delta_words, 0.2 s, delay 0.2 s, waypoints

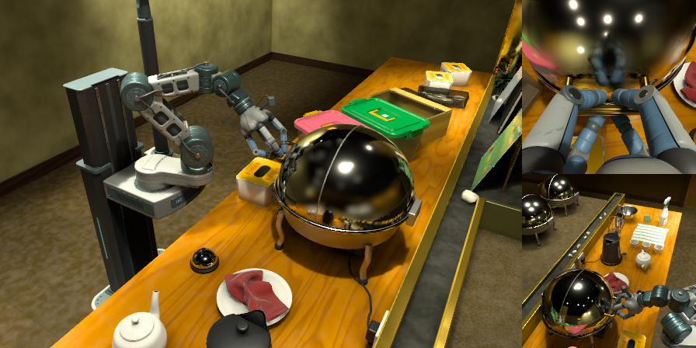R 59 639 1138, 61 70 -37, -79 50 -34, 15, tips 0 -18 159, 18 0 159, 0 16 156, -16 0 157. Camera 886, 1 53 85, 100 -1 0

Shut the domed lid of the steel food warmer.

R left 31 up 52 away 21 tipaway 0 open 49t500475497i525500497m500524502r476500500
